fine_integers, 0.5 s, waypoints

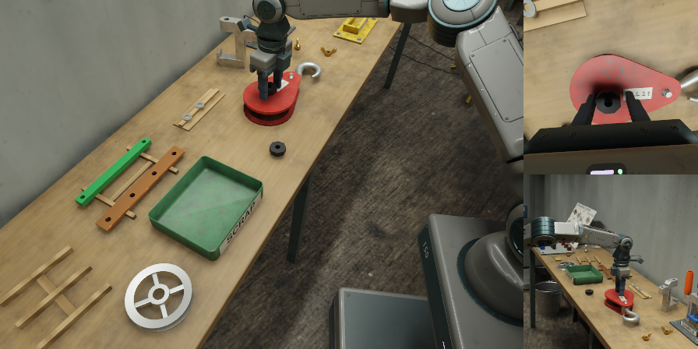R 526 -442 66, 0 -1 -100, -49 -87 1, 50. Camera 465 313 639, 7 -63 -77, -99 -12 1
52561,-44245,6561,30266,-8009,-7,5023

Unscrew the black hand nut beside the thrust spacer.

52736,-44154,6625,24528,-19360,50,5023
